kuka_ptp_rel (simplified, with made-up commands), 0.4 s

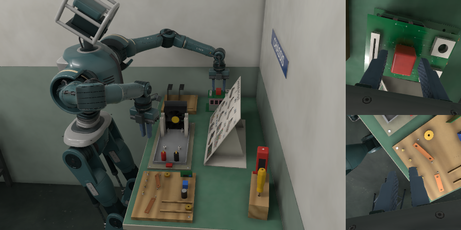R joints 122 45 -122 135 -81 69 6, 312 -162 209, 1 0 -100, 97 -24 1, 18. L joints 91 55 -113 56 -76 72 -85, 528 498 108, 0 -1 -100, 99 12 0, 46. Torso joints 452. Base. Camera 731 -1267 995, -23 83 -51, 97 24 -4

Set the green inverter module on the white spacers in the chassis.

L: PTP_REL {A1 -2.04, A2 -0.76, A3 0.20, A4 -1.37, A5 0.41, A6 -1.55, A7 -0.65}
